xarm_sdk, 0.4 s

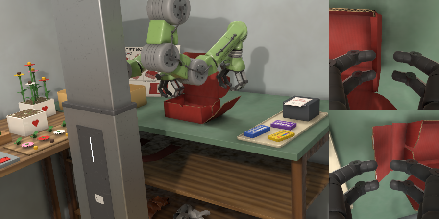R 463 -192 155, 2 19 -98, 4 98 19, 17, tips 19 -17 131, 18 16 130, -18 16 130, -18 -16 130. L 474 152 78, 1 -4 -100, 3 100 -4, 25, tips 18 21 130, 18 -20 131, -18 -21 131, -18 21 130. Base. Camera -1070 -1141 629, 72 63 -29, 63 -77 -9
right.set_servo_cartesian([463.4, -191.7, 155.3, 169.1, 0.8, 177.6])
right.set_gripper_position(116)
right.move_thumb(18.7, -16.9, 130.7)
right.move_index(18.4, 16.3, 130.4)
right.move_middle(-18.4, 16.3, 130.3)
right.move_ring(-18.4, -16.3, 130.4)
left.set_servo_cartesian([474.3, 152.2, 78.1, -177.5, 0.5, 178.3])
left.set_gripper_position(168)
left.move_thumb(18.1, 20.6, 130.4)
left.move_index(18.4, -20.3, 130.8)
left.move_middle(-18.4, -20.6, 131.1)
left.move_ring(-18.4, 21.0, 130.3)
base.move(0.0, 0.0, 0.0)

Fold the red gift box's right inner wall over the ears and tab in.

right.set_servo_cartesian([463.8, -233.9, 147.8, 168.1, 4.0, 177.6])
right.set_gripper_position(95)
right.move_thumb(18.4, -15.2, 131.0)
right.move_index(18.4, 14.8, 130.8)
right.move_middle(-18.4, 14.7, 130.4)
right.move_ring(-18.4, -14.7, 130.4)
left.set_servo_cartesian([473.3, 152.2, 70.6, -178.0, 0.1, 178.3])
left.set_gripper_position(215)
left.move_thumb(18.1, 20.4, 129.8)
left.move_index(18.4, -27.2, 134.8)
left.move_middle(-18.4, -25.2, 134.7)
left.move_ring(-18.4, 21.3, 130.4)
